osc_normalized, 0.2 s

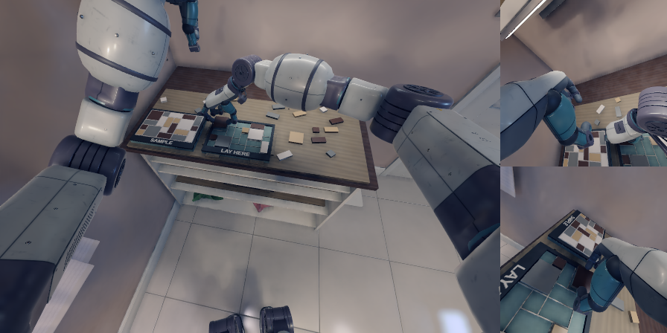R 805 13 48, 0 -1 -100, 34 94 -1, 30, tips 24 24 135, 24 93 138, 9 55 79. L 837 48 336, 0 0 -100, -100 0 0, 33, tips 23 -22 138, 24 -95 140, 9 -54 93. Base. Camera 200 -11 615, 54 -9 -84, -16 -99 0

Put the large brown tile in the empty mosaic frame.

[0.000, -0.005, -0.056, 0.000, 0.000, -0.007, 0.76, 0.000, 0.000, 0.000, 0.000, 0.006, 0.003, 0.000, 0.000, 0.000, 0.000, 0.000, 0.000, 0.000, 0.000, 0.000, 0.45, 0.000, 0.000, 0.000, 0.000, 0.000, 0.000, 0.000, 0.000, 0.000, 0.000, 0.000, 0.000]
